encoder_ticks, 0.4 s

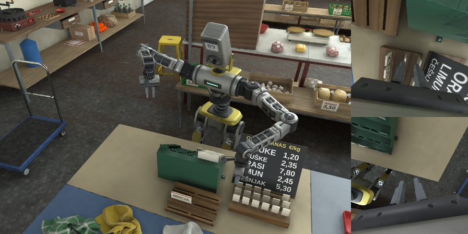R joints 136 60 -113 111 -63 99 5, 371 -269 374, 1 0 -100, 69 -73 1, 24. L joints 81 64 -93 92 86 -79 -47, 456 358 127, 0 -2 -100, -97 -25 1, 24. Torso joints 440. Base. Camera 1429 650 1235, -66 -46 -59, -57 82 0
3598,2728,768,3311,1328,3175,2110,24,2970,2771,995,3093,3032,1146,1514,24,440,0,0,2048

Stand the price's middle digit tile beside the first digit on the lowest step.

3597,2728,767,3311,1328,3174,2110,24,2945,2758,989,3037,3020,1175,1474,24,440,0,0,2048
